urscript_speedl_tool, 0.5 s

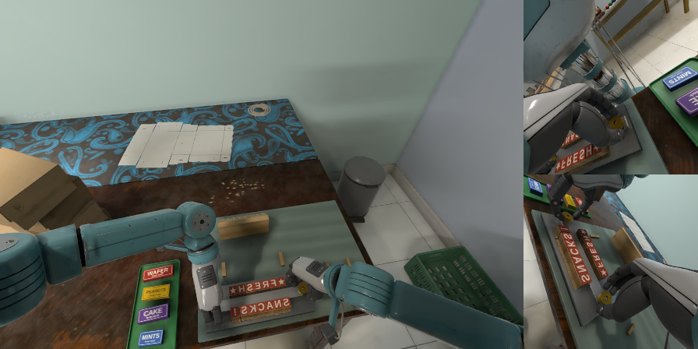R 101 617 217, 1 100 0, -63 1 77, 28, tips 16 24 124, 24 68 125, 7 67 126. L -115 617 181, -1 100 0, -36 -1 93, 28, tips 15 -25 124, 24 -68 125, 7 -68 125. Base. Camera 1421, 0 72 70, 100 0 0

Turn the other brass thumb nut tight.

speedl(in_tool([-0.001, -0.001, 0.000, 0.01, -0.02, -1.86]), a=5) # right
rq_move(177) # right
set_thumb([0.000, 0.000, 0.000]) # right
set_index([-0.002, 0.003, 0.000]) # right
set_middle([0.000, 0.004, 0.000]) # right
speedl(in_tool([-0.001, 0.001, 0.001, 0.00, 0.01, -1.87]), a=5) # left
rq_move(177) # left
set_thumb([0.000, 0.000, 0.000]) # left
set_index([0.000, -0.002, 0.000]) # left
set_middle([0.000, 0.000, 0.000]) # left
set_base([0.000, 0.000, 0.000])
